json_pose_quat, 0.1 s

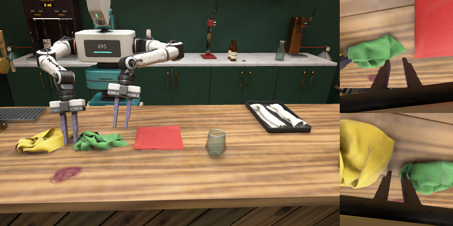R 691 -8 944, 38 10 -92, -9 99 7, 27. L 656 192 1001, 46 -9 -88, -4 99 -12, 34. Base. Camera 1569 420 1463, -91 -2 -40, -3 100 1
{"right": {"position": [0.691, -0.008, 0.944], "rotation": [0.194, -0.035, 0.980, 0.043], "gripper": 0.027}, "left": {"position": [0.656, 0.192, 1.001], "rotation": [0.235, -0.035, 0.970, -0.055], "gripper": 0.034}, "base": [0.000, 0.000, 0.000]}

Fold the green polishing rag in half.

{"right": {"position": [0.691, -0.002, 0.942]}, "left": {"position": [0.656, 0.193, 1.001]}}
